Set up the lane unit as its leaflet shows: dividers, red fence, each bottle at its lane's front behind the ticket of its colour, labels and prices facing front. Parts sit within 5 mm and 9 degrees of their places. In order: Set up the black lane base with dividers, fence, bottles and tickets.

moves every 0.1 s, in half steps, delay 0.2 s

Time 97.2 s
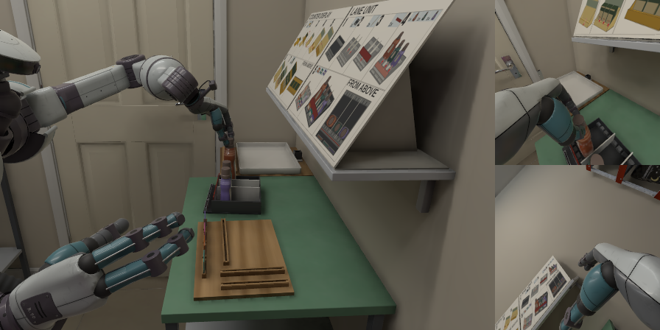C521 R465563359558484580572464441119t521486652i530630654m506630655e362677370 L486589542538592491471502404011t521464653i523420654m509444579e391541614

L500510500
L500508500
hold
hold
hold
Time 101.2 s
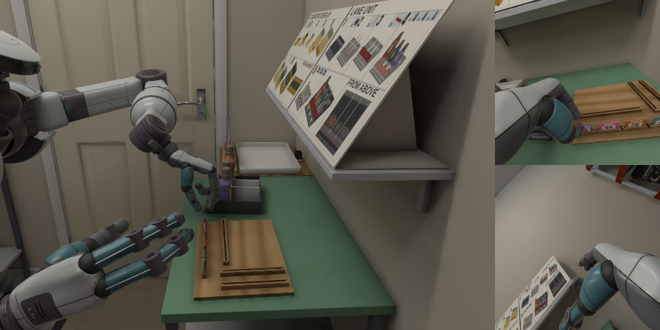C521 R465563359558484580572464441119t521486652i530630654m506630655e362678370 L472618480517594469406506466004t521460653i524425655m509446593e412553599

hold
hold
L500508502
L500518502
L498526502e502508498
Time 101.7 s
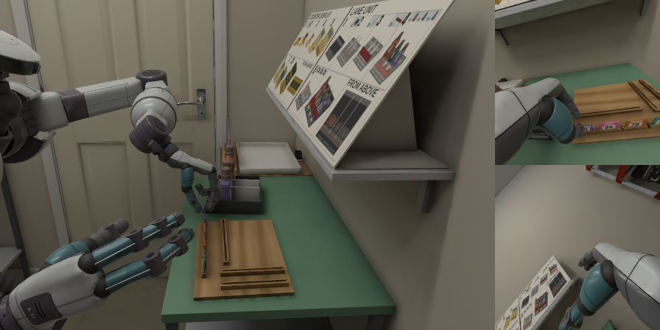C521 R465563359558484580572464441119t521486652i530630654m506630655e362678370 L472618480517594469406506466004t521460653i524425655m509446593e411553599

L500526500
L500520500
L500516500
hold
hold
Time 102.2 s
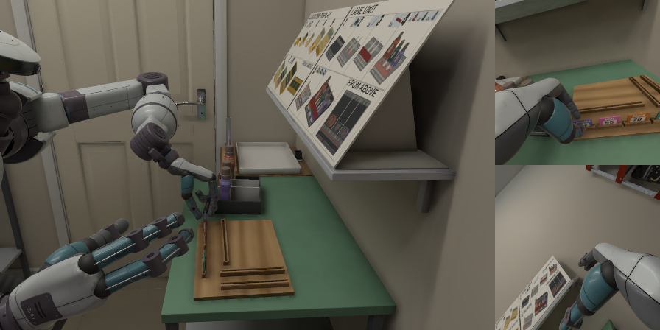C521 R465563359558484580572464441119t521486652i530630654m506630655e362678370 L472624480517594469406506466004t521460653i524425655m509446593e412556599

hold
Lt500499500i500501500
Lt500495500i500504500
hold
Lt500496500i500504500
Lt500496500i501504500
Lt500496500i501504500
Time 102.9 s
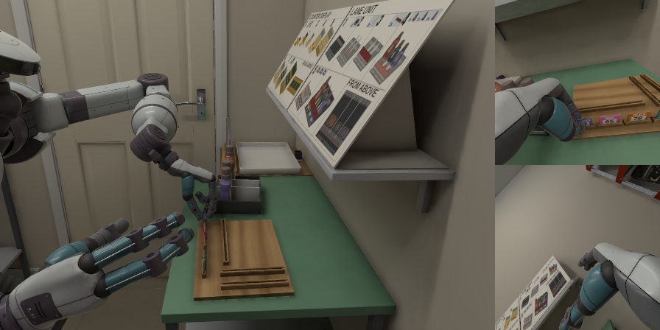C521 R465563359558484580572464441119t521486652i530630654m506630655e362678370 L471624480517594469406506466000t521455653i524428655m509446593e412556599

Lt500496500i501505500
Lt500496500i500504500
Lt500499499i500501499
Lt500496498i500504498m500500498
L500500500t501493497i501507497m500501496
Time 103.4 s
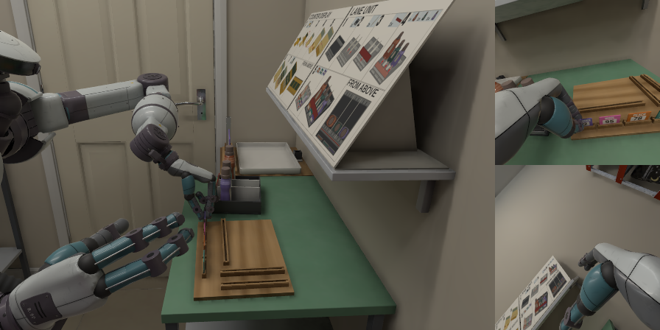C521 R465563359558484580572464441119t521486652i530630654m506630655e362678370 L471624480517594469406506466000t522452654i525432656m509446593e412556599

L500490500
L500476500m500500496
L499458504m500500496
L497448512502502498500m500500496e483464513
L492450537502504498500m500500496e460468532
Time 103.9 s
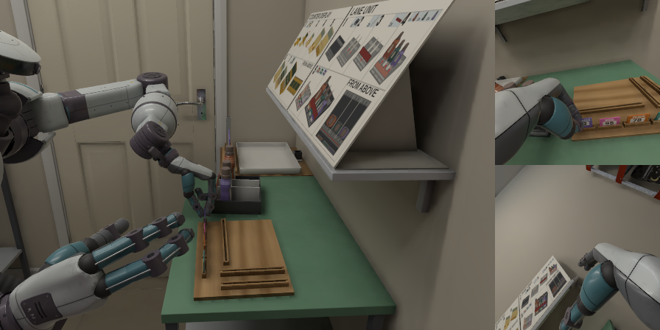C521 R465563359558484580572464441119t521486652i530630654m506630655e362678370 L471621480517594469406506466000t522451652i525433655m509446588e412555599

L488458563500506500500e432478559
L485470589498508500500m500500496e405492577
L484480599498510500500e392500583
L491496598500510500500
L499510590500510500500m500499498
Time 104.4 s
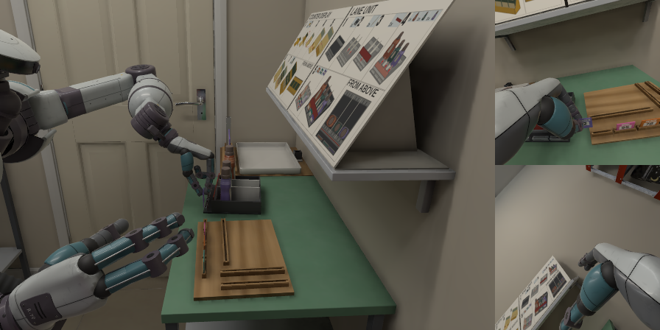C521 R465563359558484580572464441119t521486652i530630654m506630655e362677370 L469611494516594469405507471000t522451652i525433655m509446582e399549610

L503524570500508500500
L501536549e453522527
L501534525500502500500
L500526508
L500516500
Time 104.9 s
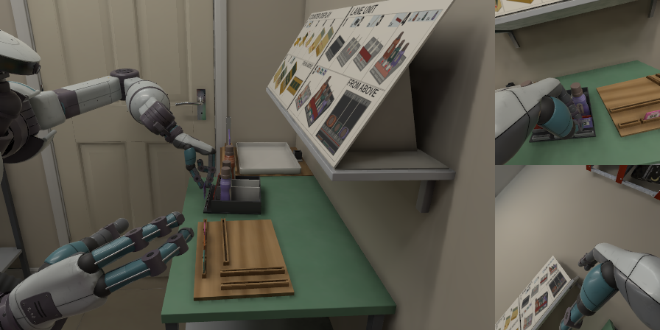C521 R465563360558484580572464441119t521486652i530630654m506630655e362678370 L468616512514594468403507477000t522451652i525433655m509445579e378555624

L500510500
hold
hold
hold
L502508498
L504516499
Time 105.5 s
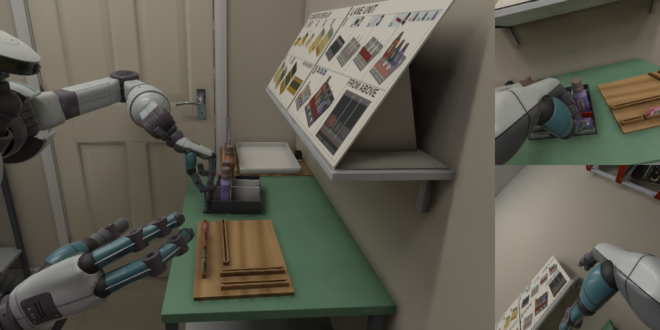C521 R465563359558484580572464441119t521486652i530630654m506630655e362678370 L468619513514594468403507477000t522451652i525433655m509445579e377557625

L504518501
L502512500
L500510500
L500510500
L500512500500502498500
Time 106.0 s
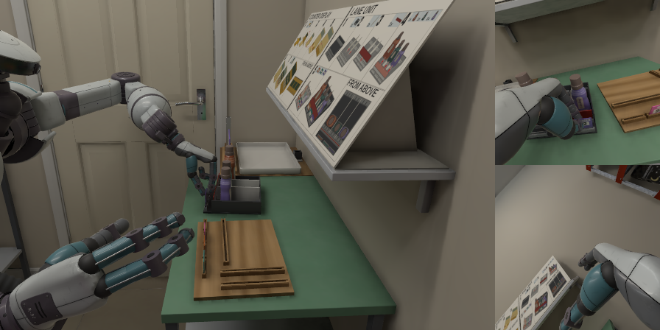C521 R465563359558484580572464441119t521486652i530630654m506630655e362678370 L469622513514594468403507477000t522451652i525433655m509445579e378558624

L500514500499502496500
L498514500
L498512500e500498500
L500506500e500498500
Le500498500
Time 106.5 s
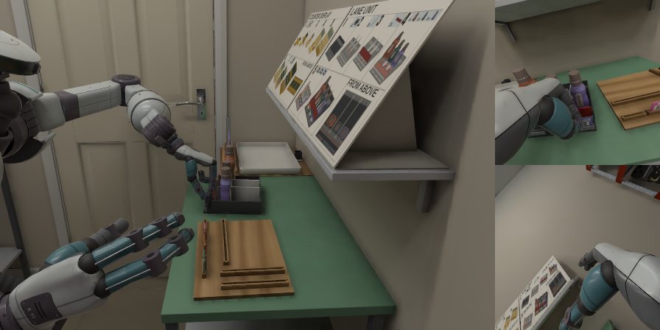C521 R465563359558484580572464441119t521486652i530630654m506630655e362678370 L469625513516593467403509478000t522451652i525433655m509445579e377561625

hold
hold
Lt500496499i501505498m500499499
L498500502t500499500i500502500m500499500
Lt500501500i500499500m500501500
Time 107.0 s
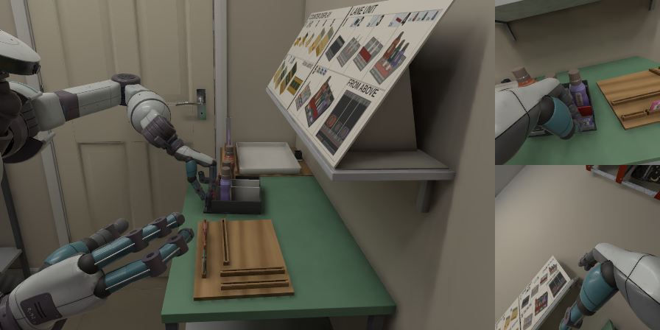C521 R465563359558484580572464441119t521486652i530630654m506630655e362678370 L469625513516593467403509478000t522451652i525433655m509445579e378560625

L496500501m500501501
L498500500t500501500i500499500
Li500499500
Lt500502500i499498500
hold
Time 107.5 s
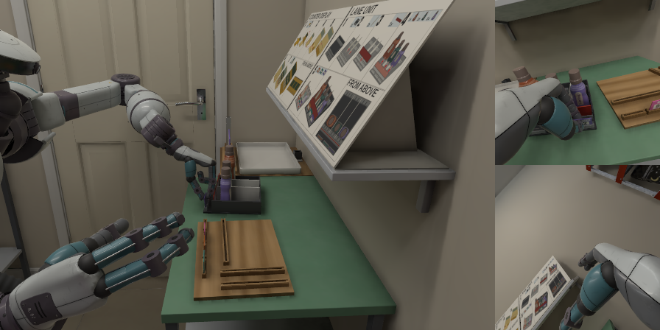C521 R465563359558484580572464441119t521486652i530630654m506630655e362678370 L468625513516593467403509478000t521452653i525431655m509445579e377560625

L500498500t500501500i500499500
L498484500t500504500i499496500m500499504
L497466497t500505500i499495500m500501505
L494448482m500503507
L496442460m500501508e531462480
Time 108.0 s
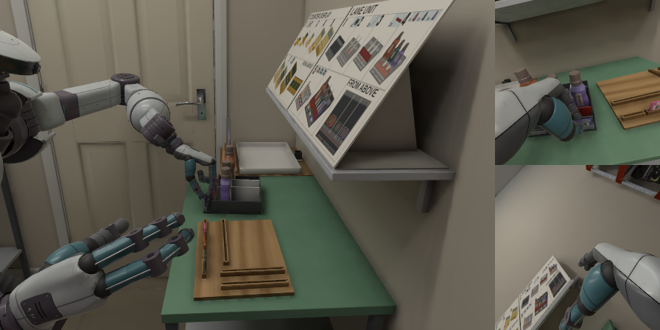C521 R465563359558484580572464441119t521486652i530630654m506630655e362678370 L468623513516593467403508478000t521455653i524428655m509445582e377560625

L499452428500498502500i500499500e566462461
L503466402498496502500t500501501m500498505e592468443
L506480387498494502500e610476426
L511482384498494502500e613478414
L511488384e608482409
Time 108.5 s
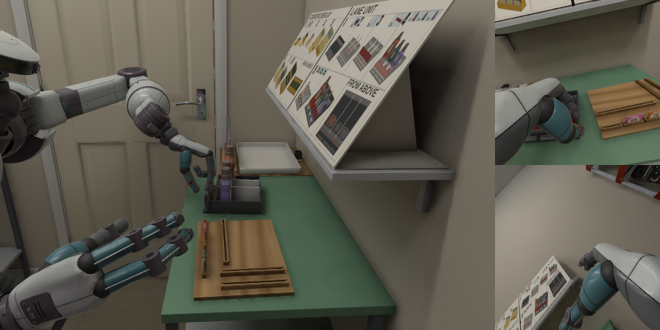C521 R465563359558484580572464441119t521486652i530630654m506630655e362678370 L468612497516593466403508476004t521459653i524425655m509446592e388553618

L513490384498496500500e604486400
Re500502498 L515496385498494500500e599488395
L518496383498494502500e592492389
Re497492505 L518492383498494502500e582490387
L513504386e574498385
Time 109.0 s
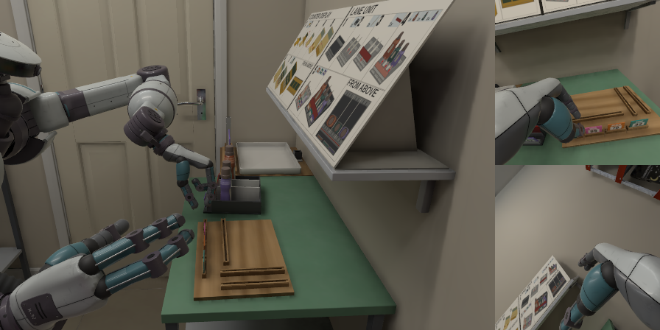C521 R465563359558484580572464441119t521486652i530630654m506630655e362679369 L471609467516592465404506471004t521460654i524425655m509446592e415548594

L517502387498496500500e565500389
L513518394498496500500e557510392
Re500498500 L513526411498496500500e545518407
L511530433e531520431
L504540464498498500500e520526457
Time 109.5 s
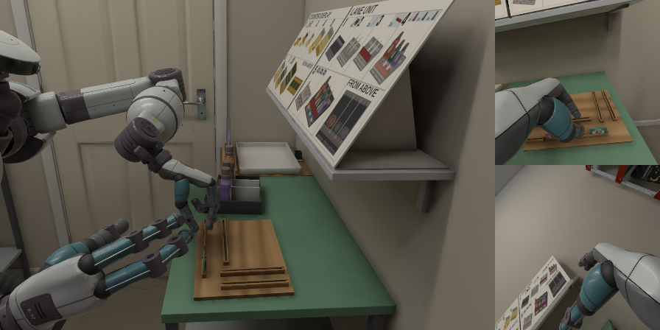C521 R465563359558484580572464441119t521486652i530630654m506630655e362678370 L475611439517592465406505467004t521459654i524425655m509446592e433548566

L503526484
L500520498
L500510500
L500504500
hold
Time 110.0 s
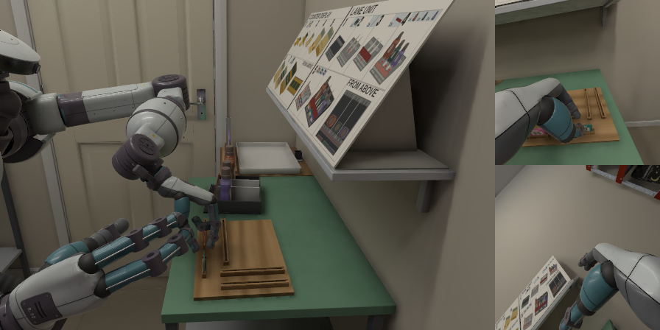C521 R465563359558484580572464441119t521486652i530630654m506630655e362678370 L476618432517592464406505466004t521459654i524425655m509446592e438552555

hold
hold
L502510500
L502518500
L502526500
L500526500
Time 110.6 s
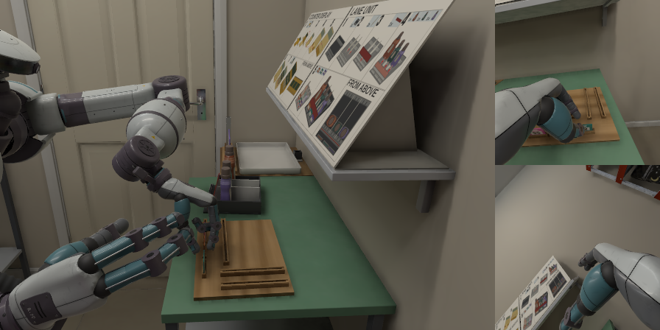C521 R465563359558484580572464441119t521486652i530630654m506630655e362678370 L476619432517592464406505466004t521459654i524425655m509446592e438553555

L500522500
L500516500
Le501498496
hold
hold
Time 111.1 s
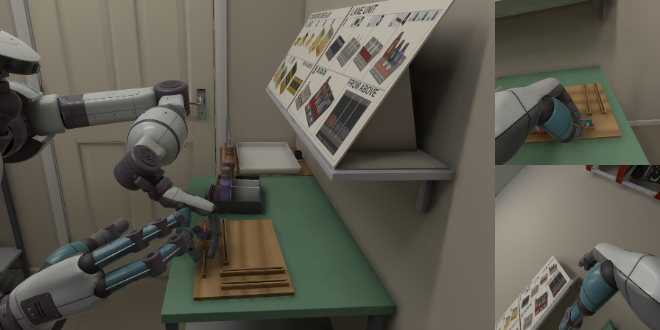C521 R465563359558484580572464441119t521486652i530630654m506630655e362678370 L476624432517592464406505466004t521459654i524425655m509446592e438557555

hold
Lt500497500i500501500
Lt500494499i500504500
Lt500494499
Lt500495500i500505500
Li500505500
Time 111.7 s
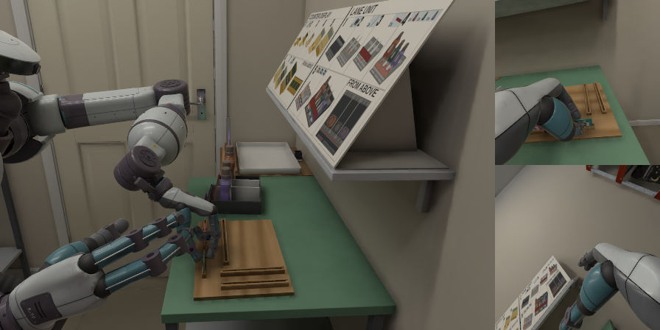C521 R465563359558484580572464441119t521486652i530630654m506630655e362678370 L476624432517592464406505466000t521456653i524427655m509446592e438556555

Lt500497500i500505500
Lt500496500i501505500
L500488500t501497499i501503499
L500474500t501494498i501506498m500500497
L502454502t501492497i501507497m500501496
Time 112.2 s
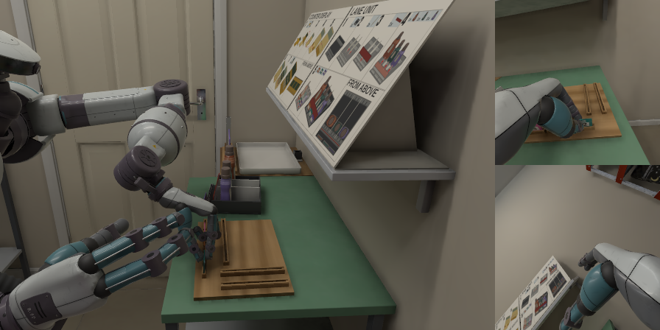C521 R465563359558484580572464441119t521486652i530630654m506630655e362678370 L476624432517592464406505466000t521452654i525432656m509446592e438556555

L505442507e492462510
L510436529i501508497m500500496e483458531
L513438554502502500500m500500496e471458555
L504454583t501493498m500500496e459472583
Re500498502 L495466599500504500500m500500496e447484601
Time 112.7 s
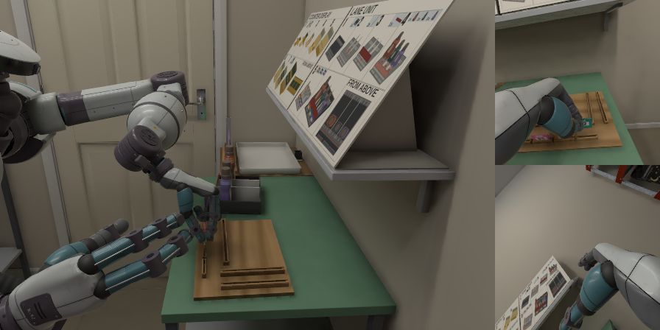C521 R465564359558484580572464441119t521486652i530630654m506630655e362678370 L478611435518592464406505466000t521450653i525433655m509446587e437549558

L486484610e441500610
Re503504497 L486490610500504500500m500500496e433504610
L487488608500504500500e425498608
L487486608500504500500e420500601
L484494611500504500500m500499498e415510596
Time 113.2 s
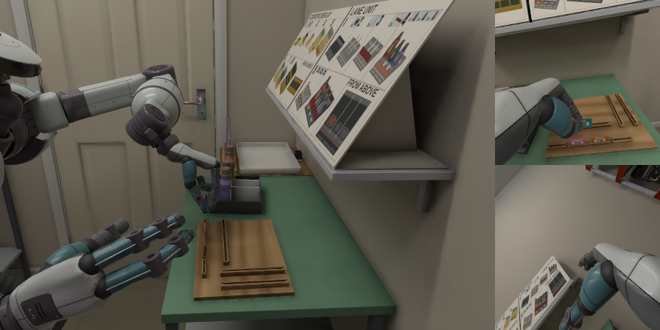C521 R465563359558484580572464441119t521486652i530630654m506630655e362678369 L476605461517592464405505469000t521450653i525433655m509446581e423546583

L486494610500504500500e410508593
L487494608e405510590
L487496608500504500500e400514582
L486498610500504500500e397516578
L486502610e394518573
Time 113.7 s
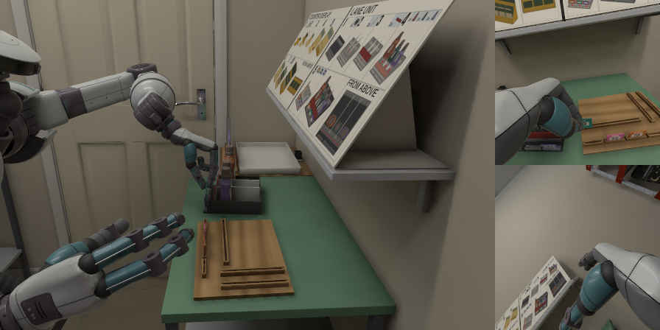C521 R465563359558484580572464441119t521486652i530630654m506630655e362678370 L472603488516592463404506472000t521450653i525433655m509445579e401548608

L486506610500504502500e392522564
L489512608e393522556
L492526601500504500500e402530546
L495540589e417530535
L496554563500502500500
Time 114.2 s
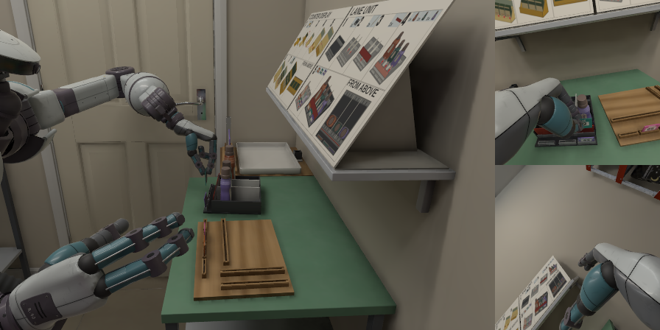C521 R465563359558484580572464441119t521486652i530630654m506630655e362678370 L469604516515592463403505475000t521450653i525433655m509445579e374553626

L498556538
L499548516
L501532506
L500518500
L500510500
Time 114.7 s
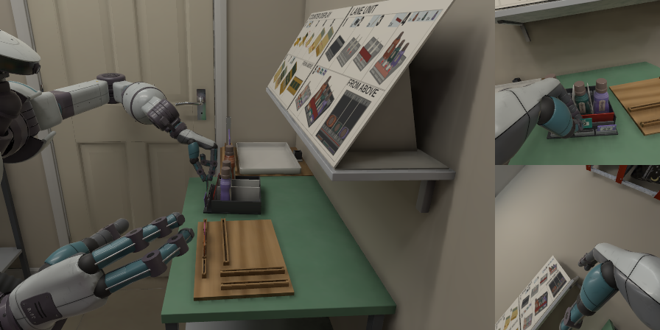C521 R465563359558484580572464441119t521486652i530630654m506630655e362678370 L469616528514592463403506477000t521450653i525433655m509445579e361560631

hold
hold
hold
L504510499
L507518497
L505518497
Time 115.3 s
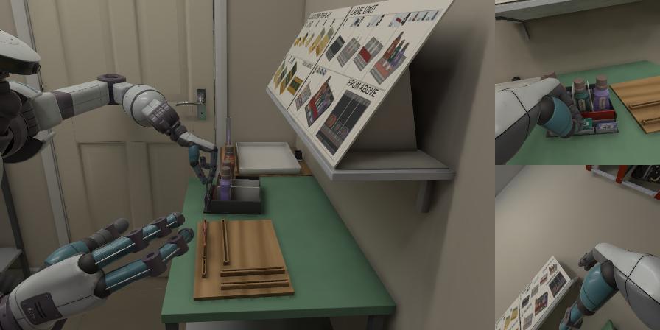C521 R465563359558484580572464441119t521486652i530630654m506630655e362678370 L469618528514592463403506477000t521450653i525433655m509445579e361561631

L502512498
L500510500
L500512502
L500514502500502498500
L500514502e495500503
